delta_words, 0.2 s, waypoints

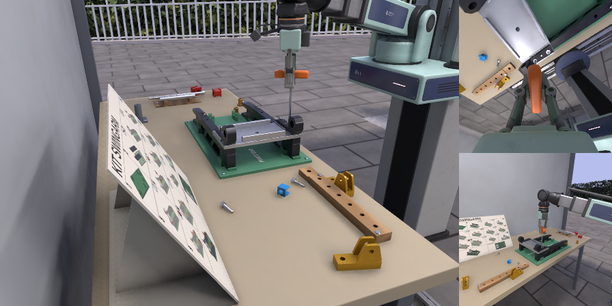R 157 219 910, 2 100 -1, 25 0 97, 16. Base. Camera 1237, -1 43 91, 100 3 0

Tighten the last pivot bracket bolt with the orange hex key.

R near 2 ccw 34 close 16 B500500500
